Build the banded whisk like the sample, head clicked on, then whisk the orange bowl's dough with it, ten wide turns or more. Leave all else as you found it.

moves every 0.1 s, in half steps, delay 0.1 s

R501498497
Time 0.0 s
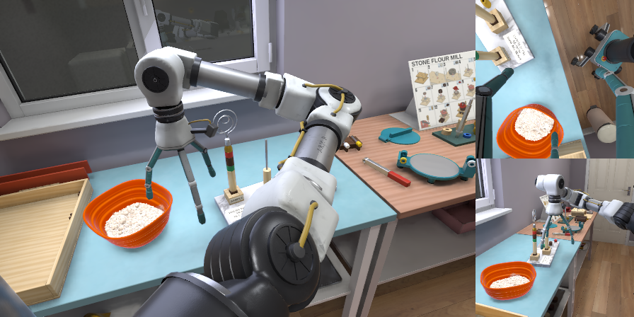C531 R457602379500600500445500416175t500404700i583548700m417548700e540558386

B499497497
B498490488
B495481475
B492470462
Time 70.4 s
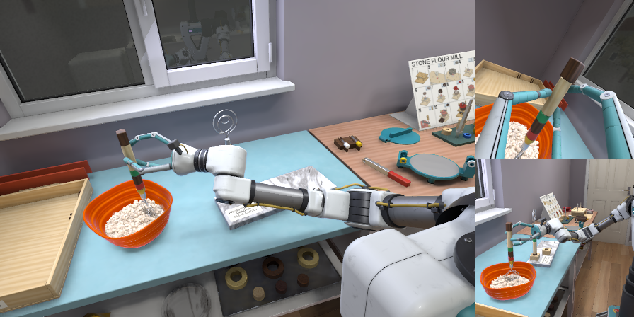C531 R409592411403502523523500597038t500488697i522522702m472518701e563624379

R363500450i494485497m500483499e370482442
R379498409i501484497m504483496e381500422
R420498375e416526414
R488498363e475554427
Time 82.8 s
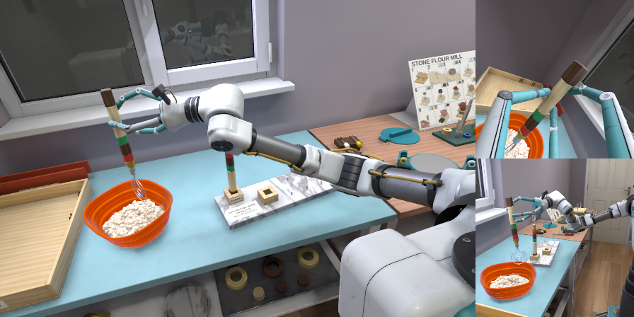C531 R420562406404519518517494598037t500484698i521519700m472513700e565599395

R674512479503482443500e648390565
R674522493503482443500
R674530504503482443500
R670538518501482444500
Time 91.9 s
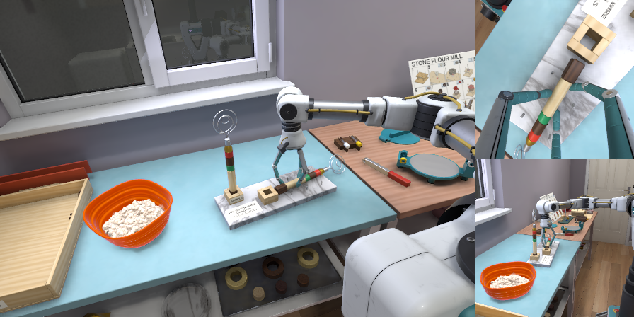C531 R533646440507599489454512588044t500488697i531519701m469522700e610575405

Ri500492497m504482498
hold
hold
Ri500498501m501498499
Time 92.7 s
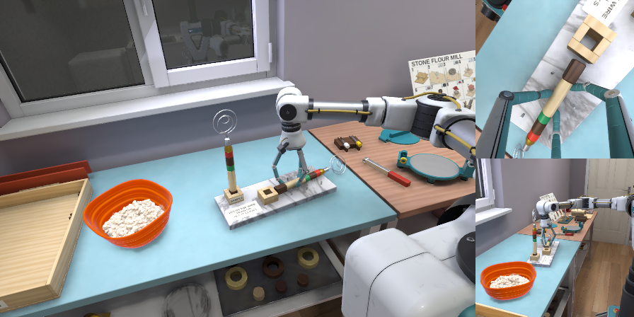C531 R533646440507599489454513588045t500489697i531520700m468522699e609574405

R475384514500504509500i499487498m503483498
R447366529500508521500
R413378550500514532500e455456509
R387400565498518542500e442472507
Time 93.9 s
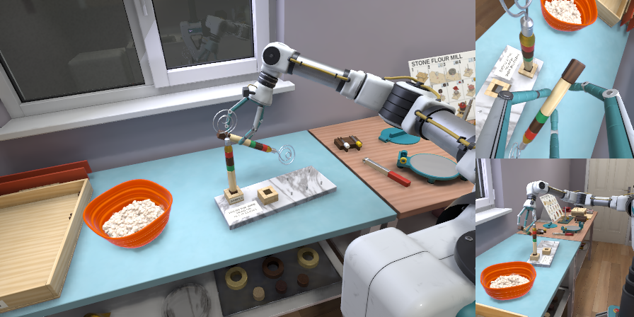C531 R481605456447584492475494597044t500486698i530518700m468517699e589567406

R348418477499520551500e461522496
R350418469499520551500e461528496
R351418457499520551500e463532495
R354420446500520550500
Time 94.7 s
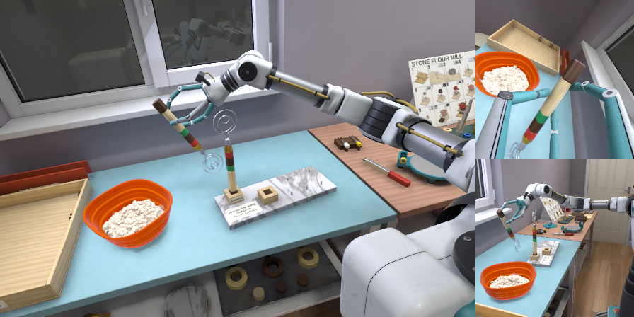C531 R432579443411545506502491600044t500486698i530518700m468517699e576577404

R390436367498518547500
R397440356498516547500
R404444354498516547500
R410452362499516544500
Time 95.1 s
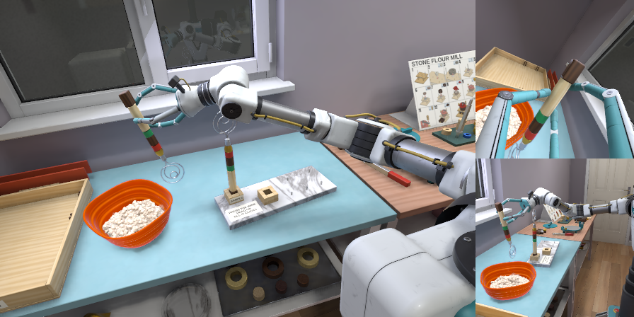C531 R413567421403520515514495599044t500486698i530518700m468517699e564593397

R421470390501516538500i501499499m502501501
R434492422500514532500i501499498m503502501
R455504456i502498498m505501501
Ri502493498m506494500
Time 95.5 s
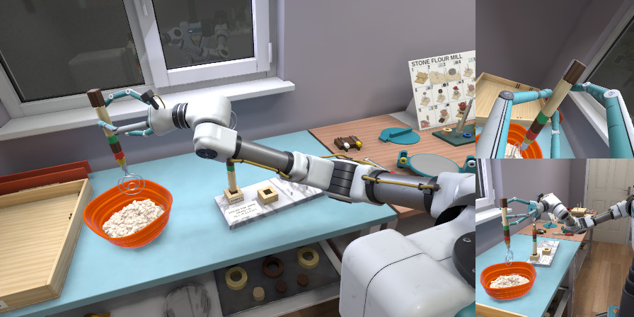C531 R403563407402504522522499598045t500491696i531522699m469524700e549610382

Ri501488499m505486499
Ri499484500m505481497
R498498496501500502500
R500498496
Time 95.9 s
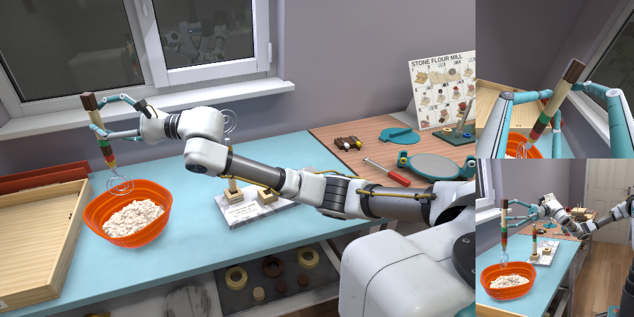C531 R401564406403501523523500597044t500487697i532517699m470519700e548612380

hold
R501502497
R499528498498500496500e510504501
R499562498496500493500e517516498
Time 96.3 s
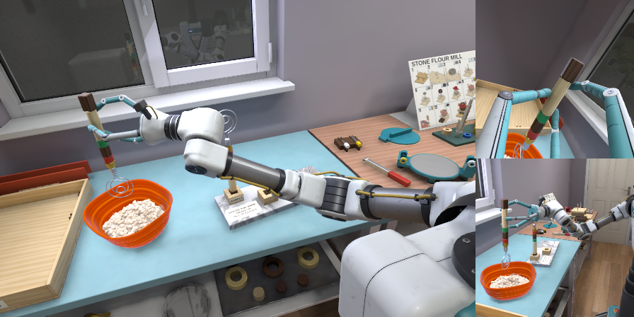C531 R401564405403500523523500597044t500486698i532517700m470519700e548613379

R505592502496500493500
R515606506497500495500
R513598527
R503580551
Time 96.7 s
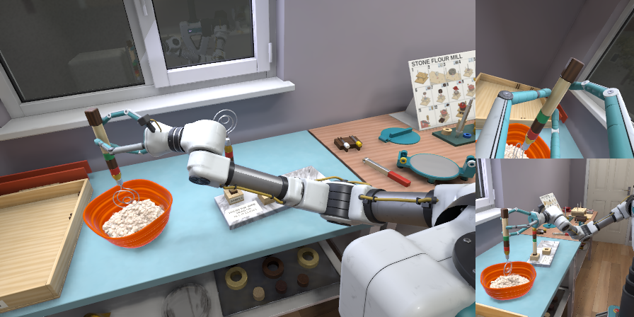C531 R402578406403504523523501597044t500486698i532517700m470519700e552619377

R466556555
R428540535e446472489
R415524474e426488461
R428520414e433518437
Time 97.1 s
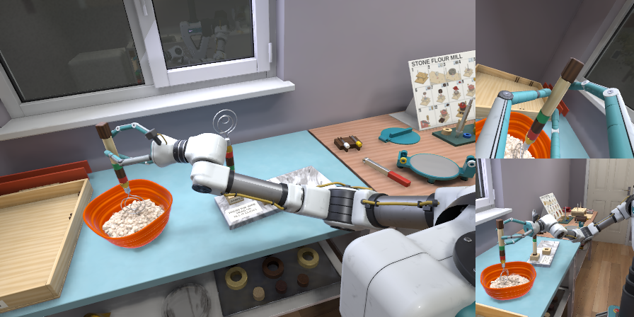C531 R397587414403504523523502597044t500486698i532517700m470519700e547618375

R484514376i499502500m499499499
R545510370i498503500m499498499
R599506415i498502499m499496498
R629506472i498496499m500490498e608558513
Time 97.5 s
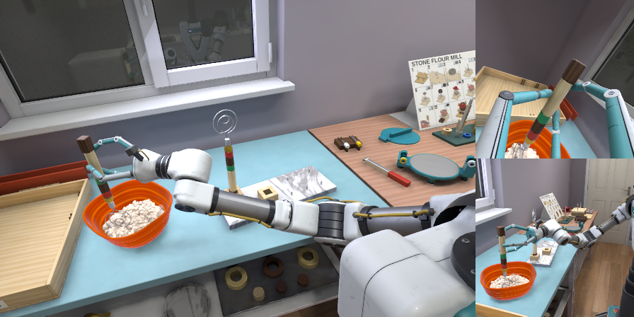C531 R395590397403504523523501597045t500491696i530523700m468523700e547628365

R617504547i499490499m502485498e611516553
R582504603i500484499m504481498e593476577
R516500633e535440576
R453498631e477420561
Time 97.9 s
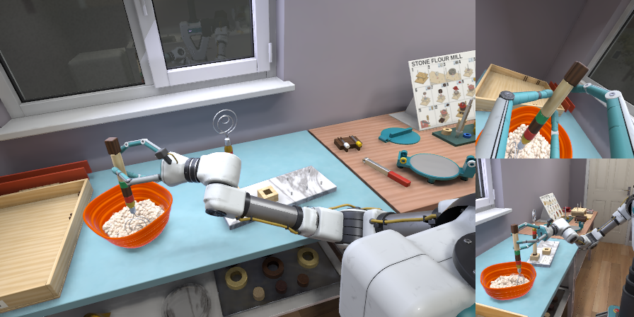C531 R411591404403504523523501597044t500487697i529521699m467516699e562628374

R402496586i503496500m504503501e420422524
R372496525i505494500m506506501e387440485
R384498447i506492500m508508501e389482445
R418498388i505487500m508501500e415524421
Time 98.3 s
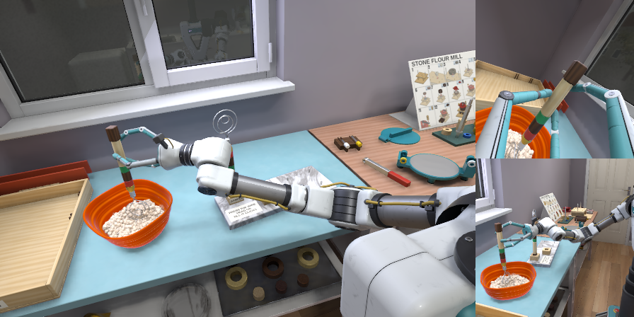C531 R397591416403504522522502597045t500491696i532522700m469523700e548618375

R484498360i502485499m505492500e472562420
R548496364i497485498m501483499e524582436
R602494412e573576475
R630496471e606556514
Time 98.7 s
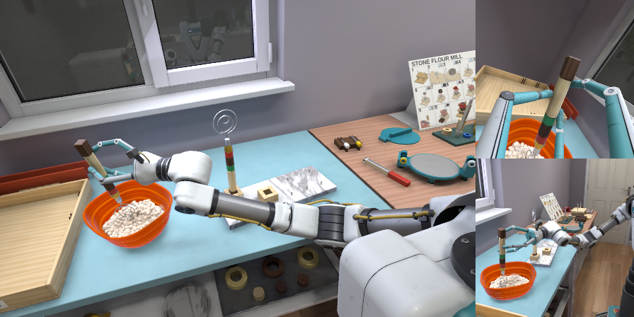C531 R394592397403504523523501597044t500489697i535515700m473525700e548629364

R617498547e607516553
R583498605e588476577
R516496633e535440579
R454496633i495505499m495494498e477418565
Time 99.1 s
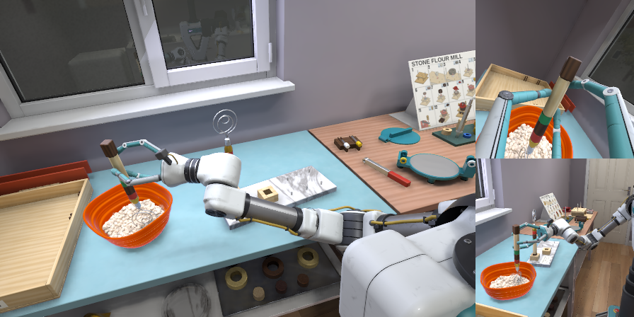C531 R411592406403504523523502597044t500487697i533516700m471520700e561629374

R402496586i493507499m493492497
R373496527i492506499m493491497
R384496447i496495500m497489498
R418496388i501485500m502489500e414520419
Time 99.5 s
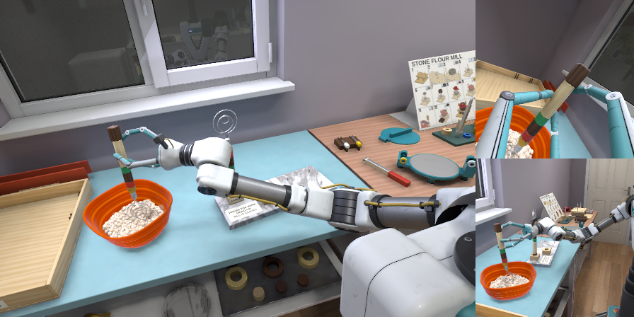C531 R395591415403504522522501597045t500491696i525528699m464518698e548619374

R483498358i501485500m508489501e472560420
R547496362e524580436
R601496410e572576474
R630496471e604556514
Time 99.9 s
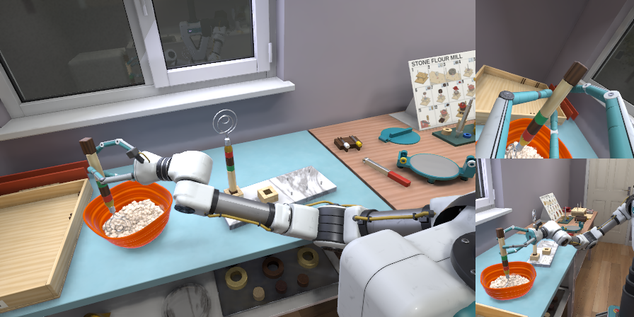C531 R395592397403504523523501597044t500488697i529522700m467518700e547629364

R616496545e607516553
R582498603e586476578
R516496633i504492500m504501498e533440580
R453496631i507488499m506502497e477418565
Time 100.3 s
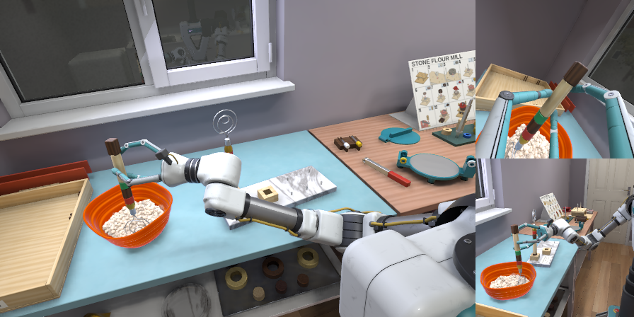C531 R411592407403504523523501597044t500488697i529523700m467517700e561630373

R401496585m506503497e420420528
R372496525i504486498m506498497e388436487
R384498447i501485498m504493499e390480446
R418498390i498485498m501487501e417520420
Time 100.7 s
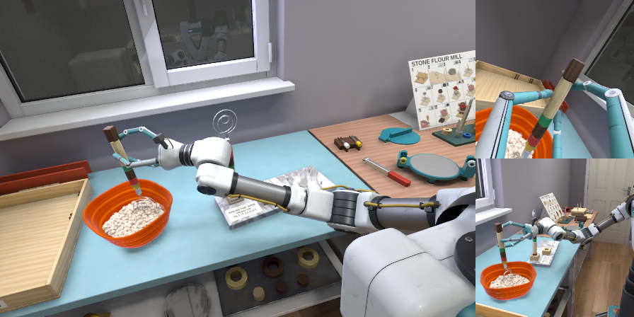C531 R397591416403504522522502597044t500490697i534518699m472524697e547619374

R487498368
R545496375i495503500m495492502
R562494413i493506501m493489501
R549496452i492507501m493488501
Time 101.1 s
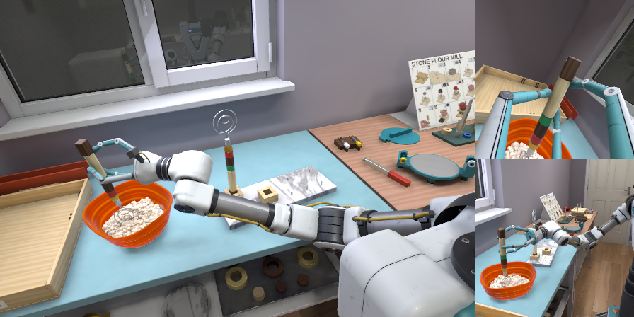C531 R396592396403504523523501597044t500490696i531522700m468522700e546629363

Ri493499500m497485499
Ri497490500m501485498
Ri500484499m504486497
hold
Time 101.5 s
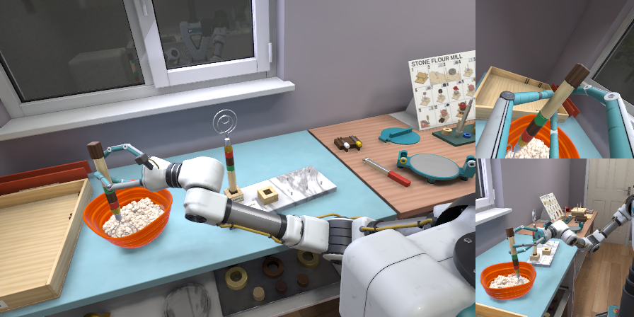C531 R399591394403504523523501597044t500489697i527524700m465517700e548631362

hold
R534496536i506492499m506503499
R563496577i508489498m509505499e569484567
R575496623i508489497m511506498e584466593
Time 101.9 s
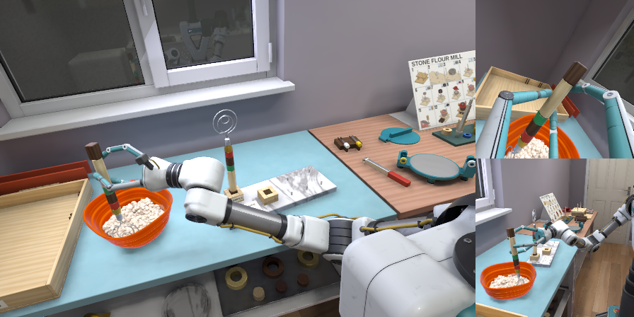C531 R401591396403504523523501597044t500489697i530522700m468519700e551631365

R556496647i505487496m508499497e571442600
R503494649i501487498m504489498e520420585
R446494635i497488500m500484499e464402563
R397496582e411408522
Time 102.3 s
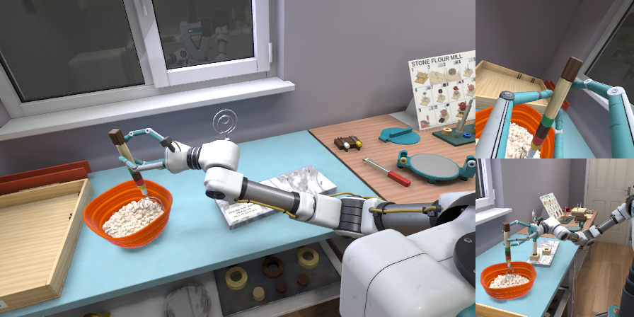C531 R405591421403504522522502597042t500488697i533518698m473519698e557621379

R374498520e384430480
R386498439e392482441
R424496382
R491498359i497502501m494499502
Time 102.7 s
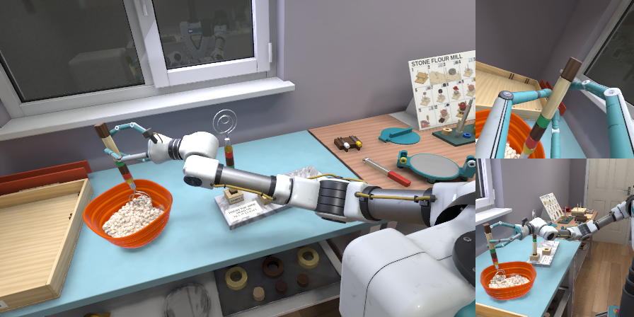C531 R389591421403504522522502597042t500487697i533516699m473519698e542615373

R555496367i494505501m490497503
R608494418i492506501m488493502e581586478
R632494478i494498501m490489501e609558520
R614496553i497490500m494487499e608512559
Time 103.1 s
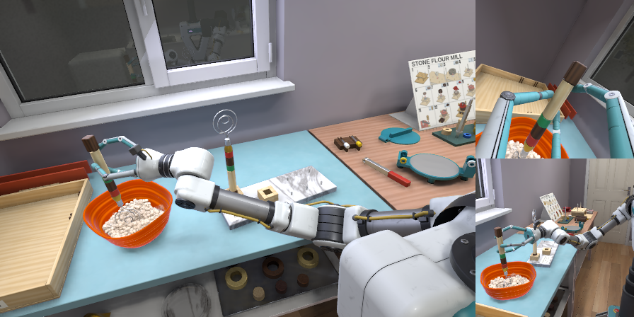C531 R397591403403504523523501597044t500492696i528527700m466520701e550628367

R575498607i500484498m500488497e581468581
R509496632e524428580
R448496629e467404564
R398496579i508489499m507508500e412406523
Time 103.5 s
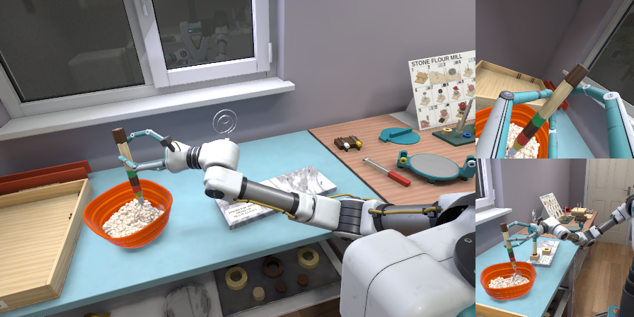C531 R405591421403504522523502597043t500489697i527523700m466513699e557621378

R374496520i509489499m509511500e385428481
R387498441i509489499m510511500e392480441
R425498384i505487499e422530417
R491498359i501485499m498496500e478576419
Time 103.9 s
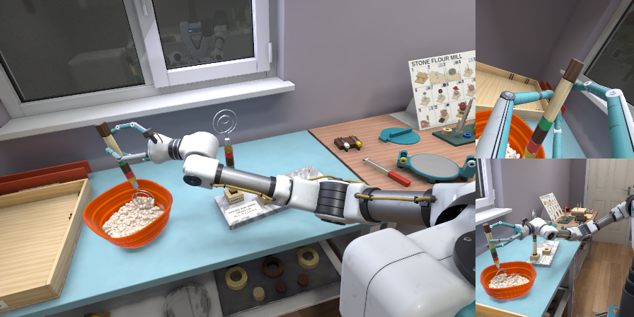C531 R389591421403504522522502597042t500493696i535520699m475526699e541615373

R555494367i496486499m492488500e531596437
R605494417e579588477
R631496480e607560516
R614498553i494506500m493493500e604514557
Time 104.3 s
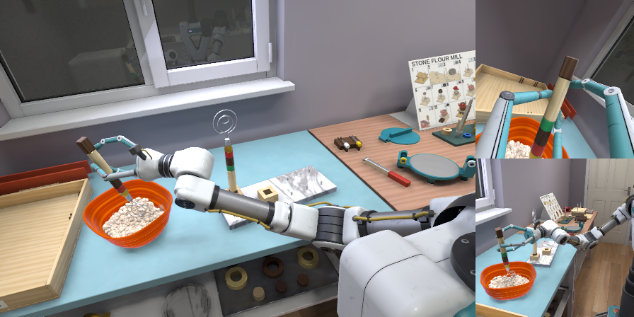C531 R399591403403504523523501597042t500489697i534515699m473521699e549629366

R578498608i492509501m490491501e583470580
R510496634i491508500m488490500e528430583
R448496629i495497500m492491500e469404568
R398496579i501485500m498496500e414406527
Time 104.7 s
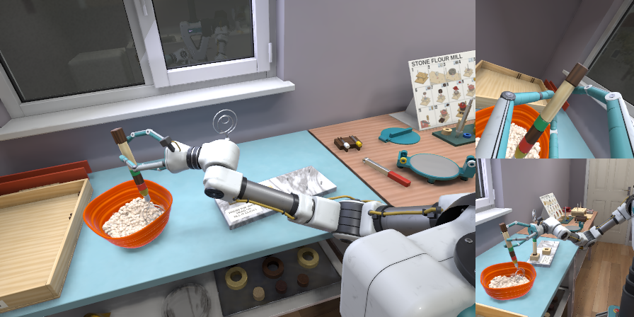C531 R407591419403504523523501597044t500493695i525530700m463514700e556622377

R373496518i501484499m506501500e386426483
R387498441e394478440
R425498384e421528416
R491498359e477576417
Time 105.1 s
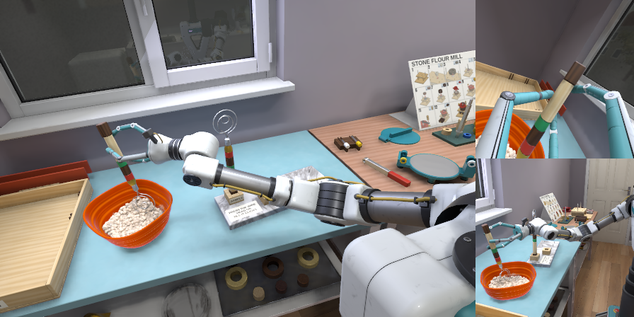C531 R389591421403504522522501597042t500492696i529523700m467518700e541615372

R554496365e529596433
R606494419e577588474
R631494480e604562515
R616496553e604516557
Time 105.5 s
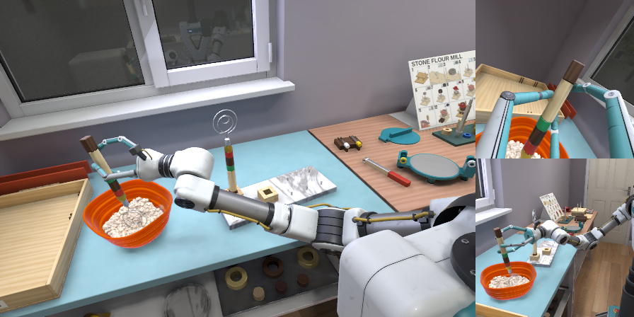C531 R397591403403504523523501597042t500492696i529522700m467519700e548629365

R577498606e582470583
R509496632
R447496628
R396496580i503493500m504502499
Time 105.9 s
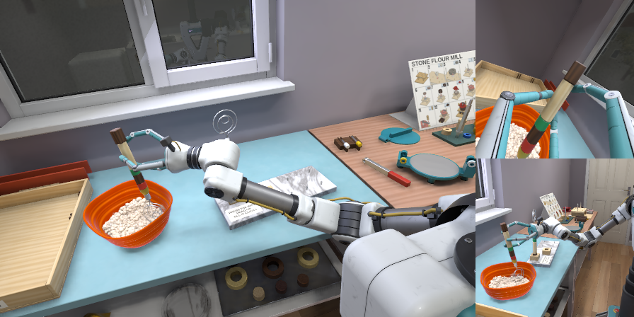C531 R407591418403504523523502597042t500491696i528524700m467516700e556623376

R374496520i506487500m506504499
R387498441i505486499m507504498
R425498384i502485498e424526421
R492498365i499485498m501496499
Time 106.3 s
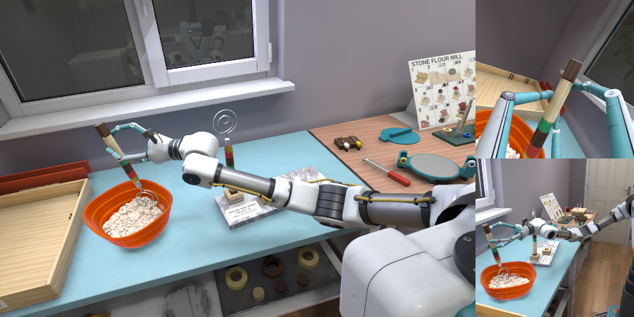C531 R388592418403504522522502597041t500492696i534517699m474524698e540616371

R549494377i496488498m495489501
R562494418
R547494456
hold
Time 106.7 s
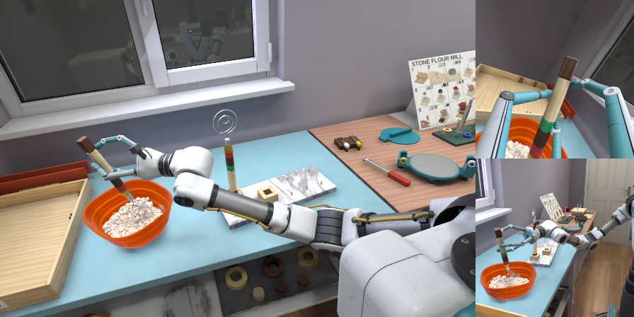C531 R394591404403504523523501597041t500490697i533514699m471519699e544628363

hold
hold
hold
R501498497
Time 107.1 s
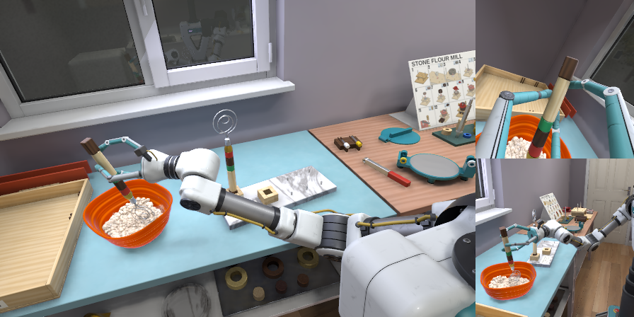C531 R396591403403504523523501597041t500490697i533514699m471519699e545628363

hold
hold
R501500497
hold
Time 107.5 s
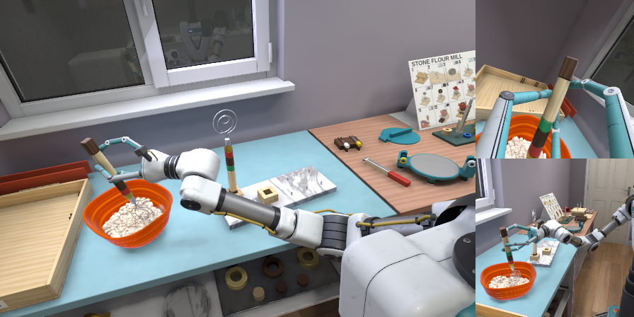C531 R396591403403504523523501597041t500490697i533514699m471519699e545628363

hold
hold
hold
hold
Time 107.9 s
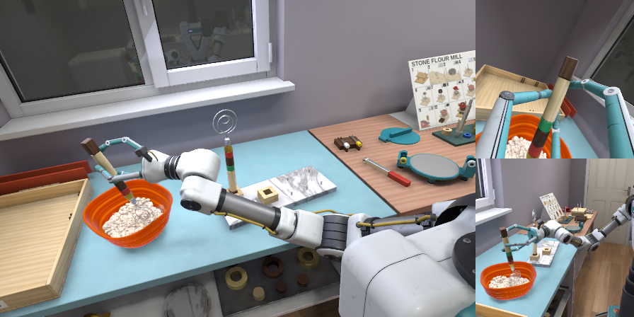C531 R396591403403504523523501597041t500490697i533514699m471519699e545628363

hold
hold
hold
hold
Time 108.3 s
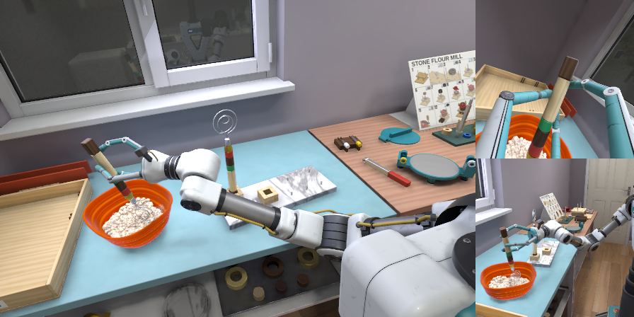C531 R396591403403504523523501597041t500490697i533514699m471519699e545629363

hold
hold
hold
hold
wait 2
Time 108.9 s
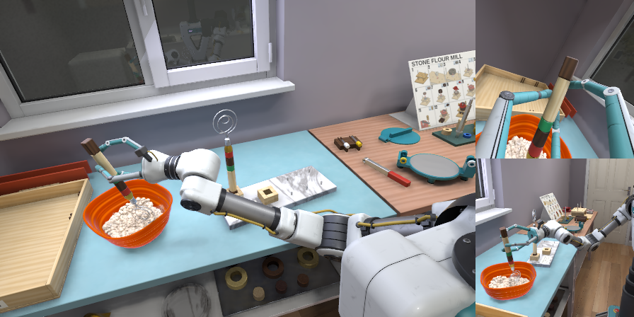C531 R396591403403504523523501597041t500490697i533514699m471519699e545628363

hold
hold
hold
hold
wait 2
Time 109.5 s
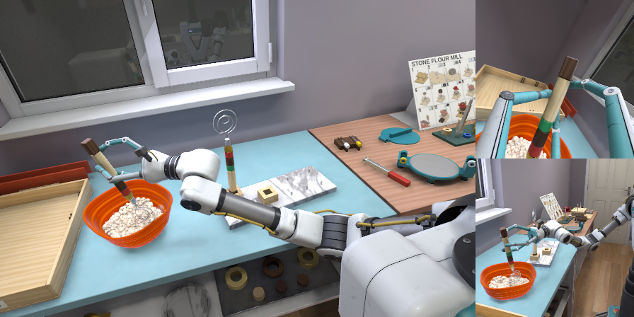C531 R396591403403504523523501597041t500490697i533514699m471519699e545628363

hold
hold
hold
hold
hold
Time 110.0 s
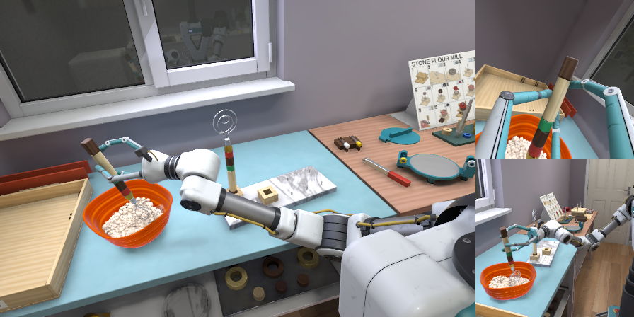C531 R396591403403504523523501597041t500490697i533514699m471519699e545628363

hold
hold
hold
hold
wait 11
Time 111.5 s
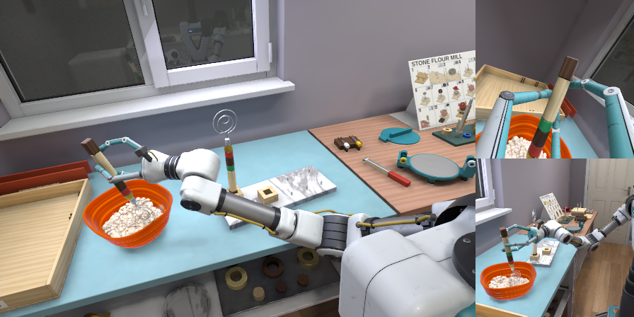C531 R396591403403504523523501597041t500490697i533514699m471519699e545628363

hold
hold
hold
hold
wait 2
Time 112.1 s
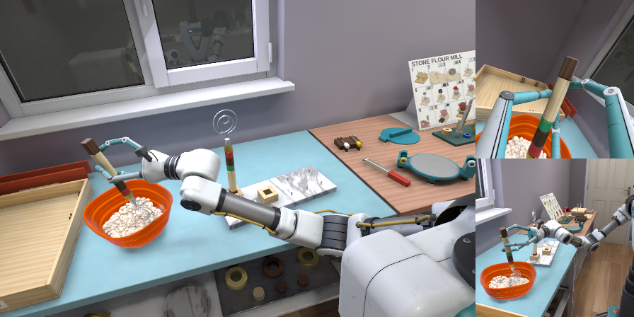C531 R396591403403504523523501597041t500490697i533514699m471519699e545628363

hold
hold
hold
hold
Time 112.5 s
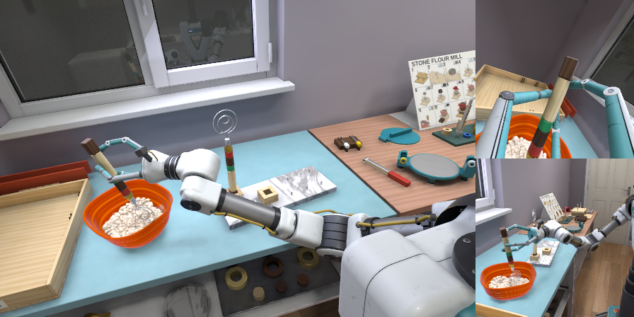C531 R396591403403504523523501597041t500490697i533514699m471519699e545628363

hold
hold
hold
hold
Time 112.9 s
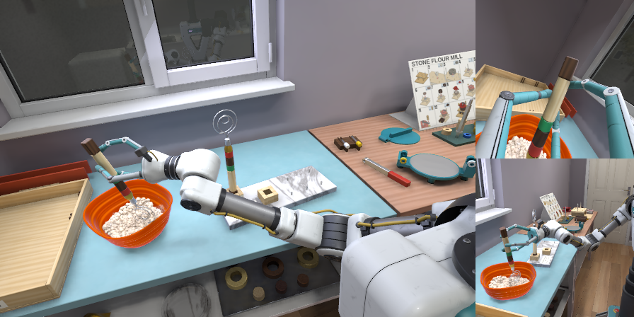C531 R396591403403504523523501597041t500490697i533514699m471519699e545628363

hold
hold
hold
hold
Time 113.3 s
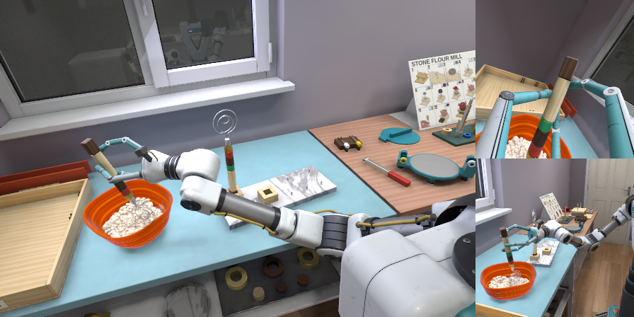C531 R396591403403504523523501597041t500490697i533514699m471519699e545628363

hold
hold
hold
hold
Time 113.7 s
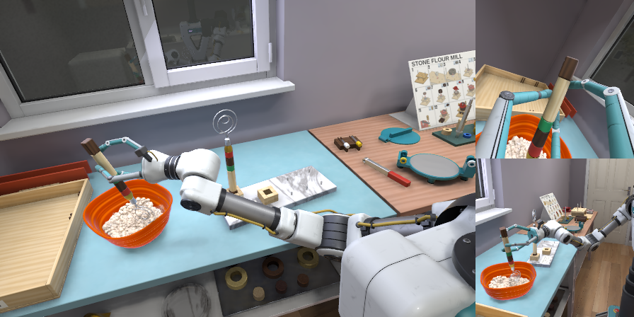C531 R396591403403504523523501597041t500490697i533514699m471519699e545628363

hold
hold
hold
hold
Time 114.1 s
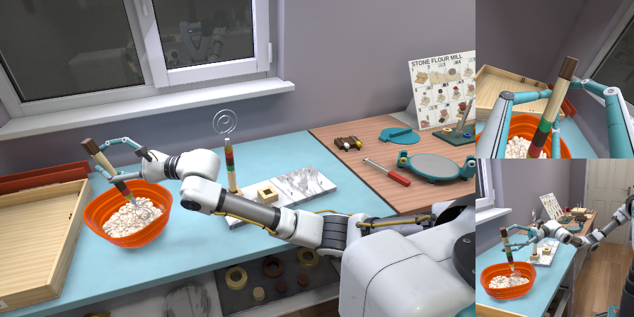C531 R396591403403504523523501597041t500490697i533514699m471519699e545628363

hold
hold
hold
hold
